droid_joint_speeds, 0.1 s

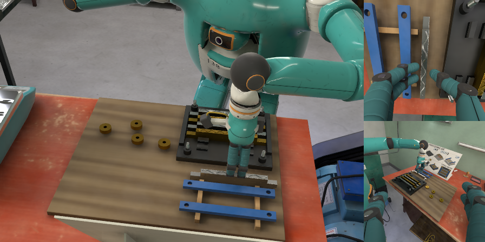R joints 21 67 95 143 -45 85 -88, 247 -266 317, 63 71 -32, 78 -58 23, 126, tips 0 -75 146, 12 74 147, -12 74 147. L joints 108 56 -60 90 -90 100 -107, 566 147 62, 0 0 -100, -96 -26 0, 18, tips 0 18 146, 12 -17 146, -12 -18 147. Torso joints 344. Base. Camera 1238 272 725, -73 -27 -63, -38 93 3

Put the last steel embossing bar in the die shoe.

[0.00, 0.00, 0.00, 0.00, 0.00, 0.00, 0.00, 0.00, 0.000, 0.000, 0.000, 0.000, 0.000, 0.000, 0.000, 0.000, 0.000, -0.09, -0.01, -0.03, 0.02, -0.07, -0.09, 0.00, 0.86, 0.000, 0.000, 0.000, 0.000, 0.000, 0.000, 0.000, 0.000, 0.000, 0.000, 0.000, 0.000, 0.00]
